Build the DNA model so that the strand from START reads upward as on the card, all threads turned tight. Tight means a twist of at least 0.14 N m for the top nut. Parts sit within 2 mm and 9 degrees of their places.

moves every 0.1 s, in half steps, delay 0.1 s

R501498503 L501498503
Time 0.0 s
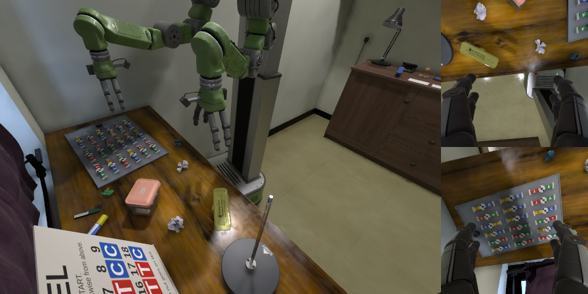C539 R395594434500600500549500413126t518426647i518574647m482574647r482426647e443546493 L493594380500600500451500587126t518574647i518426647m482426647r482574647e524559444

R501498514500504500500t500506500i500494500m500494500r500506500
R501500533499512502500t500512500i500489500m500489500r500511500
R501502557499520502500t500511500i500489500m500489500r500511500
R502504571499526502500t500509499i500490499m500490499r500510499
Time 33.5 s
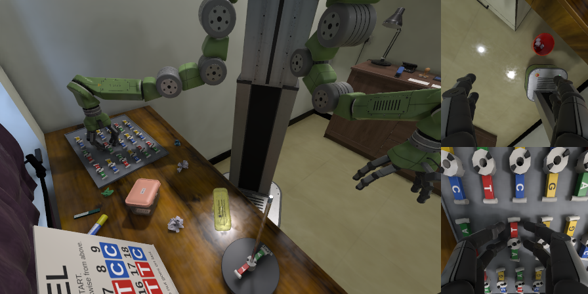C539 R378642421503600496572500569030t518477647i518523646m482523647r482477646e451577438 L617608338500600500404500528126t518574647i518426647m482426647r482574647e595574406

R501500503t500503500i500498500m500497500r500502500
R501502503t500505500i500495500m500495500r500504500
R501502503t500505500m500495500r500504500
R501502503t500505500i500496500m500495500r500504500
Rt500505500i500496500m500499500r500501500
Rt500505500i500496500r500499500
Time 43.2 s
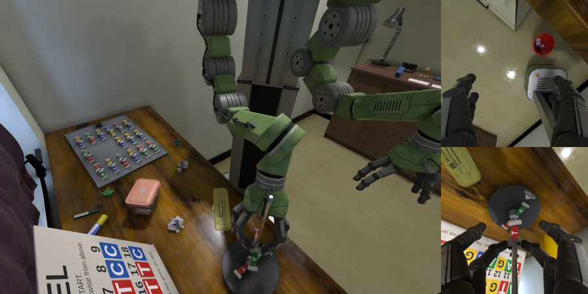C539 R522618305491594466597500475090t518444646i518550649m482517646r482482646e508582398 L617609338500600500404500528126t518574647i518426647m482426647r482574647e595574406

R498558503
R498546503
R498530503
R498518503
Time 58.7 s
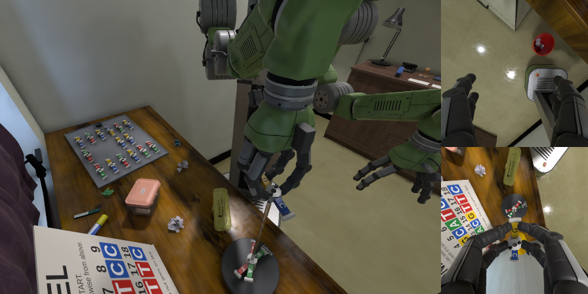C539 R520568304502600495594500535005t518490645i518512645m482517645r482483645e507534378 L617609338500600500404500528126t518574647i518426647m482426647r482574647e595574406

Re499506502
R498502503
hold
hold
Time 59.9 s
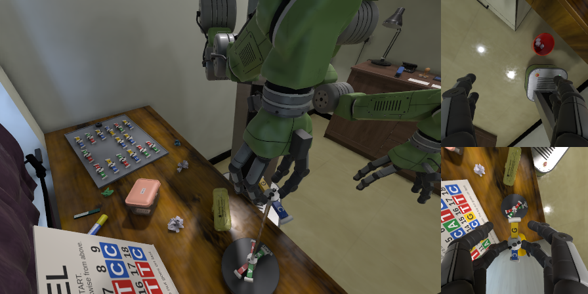C539 R520570304502600495594500535064t518453649i518533650m482517645r482482646e507536378 L617609338500600500404500528126t518574647i518426647m482426647r482574647e595574406

Ri500515500m500485495r500516494
hold
hold
hold
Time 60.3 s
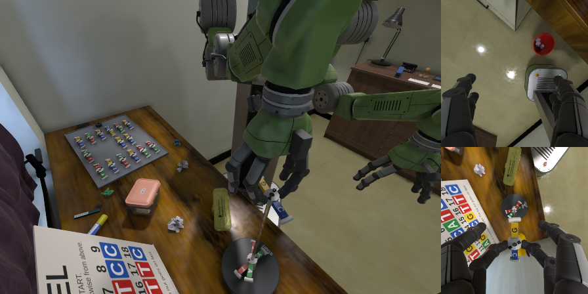C539 R520570304502600495594500535089t518444646i518549650m482518646r482482646e507536378 L617609338500600500404500528126t518574647i518426647m482426647r482574647e595574406

R498508503498500499500
R498520503494500499500
R498538503489500496500e495548520
R497552505483500494500e489566533
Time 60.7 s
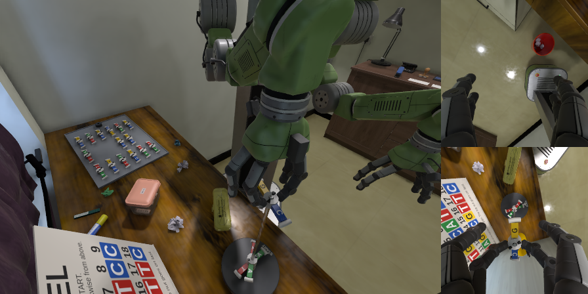C539 R520572304502600494594500535090t518444646i518550650m482518646r482482646e506539379 L617609338500600500404500528126t518574647i518426647m482426647r482574647e595574406

R496572507475500492500
R497586505469500489500
R499594506466500487500
R499594506468500488500
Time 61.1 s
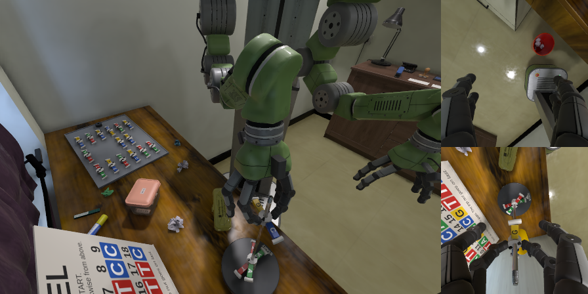C539 R520589304510596474594500535090t518444646i518550650m482518646r482482646e504559388 L617608338500600500404500528126t518574647i518426647m482426647r482574647e595574406

R497592505485500493500
R499588502502500501500
R500588500
R499586502503500502500
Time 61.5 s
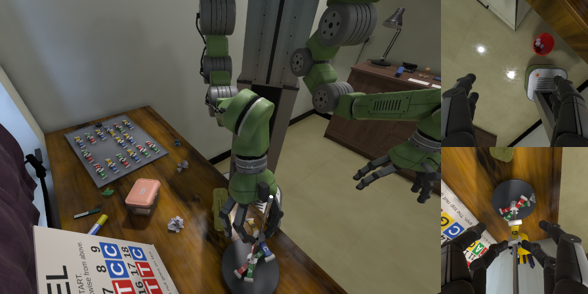C539 R520609304512593466594500535090t518444646i518550650m482518646r482482646e502576397 L617608338500600500404500528126t518574647i518426647m482426647r482574647e595574406

R498578503
R498568503
R498556503498500499500
R499542502
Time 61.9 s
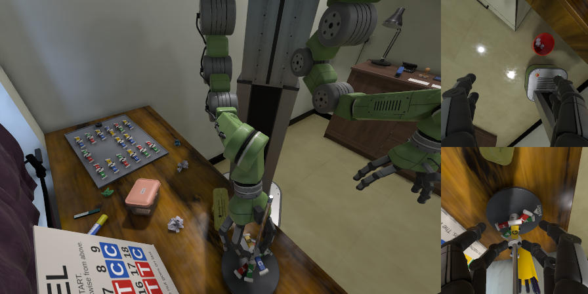C539 R519625305512594468594500535090t518444646i518550650m482518646r482482646e502582400 L617608338500600500404500528126t518574647i518426647m482426647r482574647e595574406

R499528502
R499516502
hold
hold
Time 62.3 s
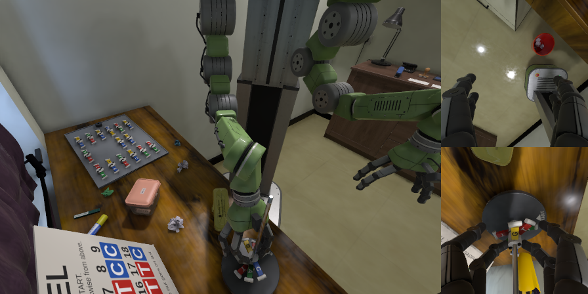C539 R519631304512594467594500535090t518444646i518550650m482518646r482482646e502584401 L617608338500600500404500528126t518574647i518426647m482426647r482574647e595574406

Rt500498501i500511498m500506500r500494500
Ri500513497m500507499r500493499
Ri500512497
Rm500509500r500491500
Rm500504501r500496501
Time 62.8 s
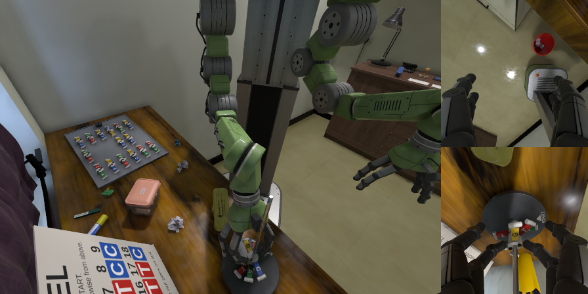C539 R519631304512594467594500535103t518442647i518561647m482523645r482477645e502584401 L617609338500600500404500528126t518574647i518426647m482426647r482574647e595574406

Rm500501501
Rr500501501
hold
hold
R500486504502500501500t500512499i500494500m500496500r500504500
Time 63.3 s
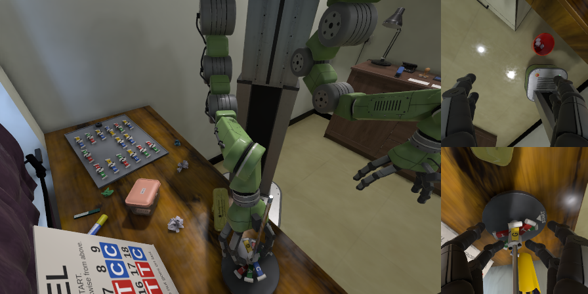C539 R519631304512594467594500535106t518442647i518564647m482527646r482473646e502584401 L617608338500600500404500528126t518574647i518426647m482426647r482574647e595574406

R499472506503500502500t500518499i500489500
R496460511504500500500t500517499i500488500
R491454518504500500500t500512500i500488500
R482454526506500501500t500512500i500488500
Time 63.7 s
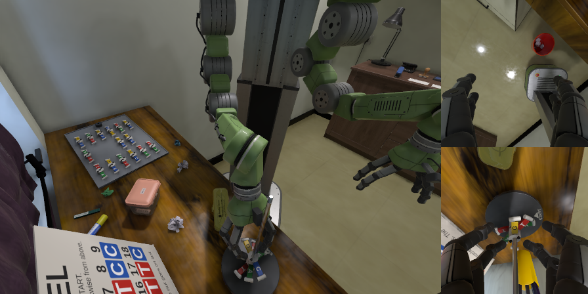C539 R519625306512594469594500535077t518460646i518553647m482523646r482477646e502582400 L617609338500600500404500528126t518574647i518426647m482426647r482574647e595574406

R472458532508498502500t500512500i500488500
R460462536508498502500t500512500i500488500
R449468542510498503500t500504500i500488500
R439472547510496503500t500504500i500488500
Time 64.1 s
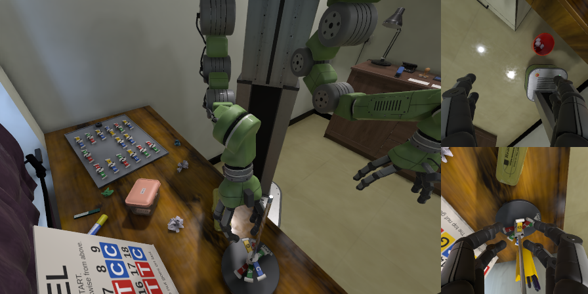C539 R512616313510596473593500536048t518475646i518539647m482523646r482477646e500580402 L617609338500600500404500528126t518574647i518426647m482426647r482574647e595574406

R430474551511496504500i500488500
R422478556511496504500i500498500m500497500r500503500
R417482560511494504500t500510497i500488497m500485496r500515496
R412486566511494504500t500500501i500496500m500501500r500499500
